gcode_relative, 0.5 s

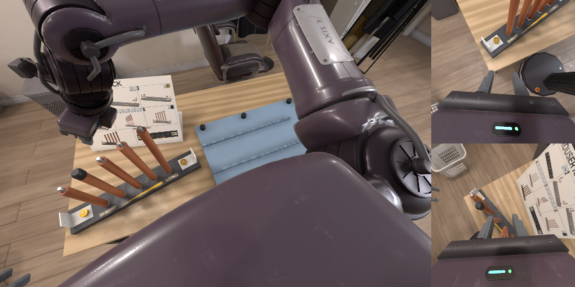R 459 94 360, 31 39 -86, 78 -62 0, 41. L 301 415 191, 35 -36 -87, -71 -71 1, 41. Base. Head -33 60. Camera 110 -33 693, 42 -27 -87, -54 -84 0

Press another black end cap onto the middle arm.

T1 G91 G1 X17.4 Y-135.1 Z-19.1 A-0.1 B0.1 C-12.9 S40.6
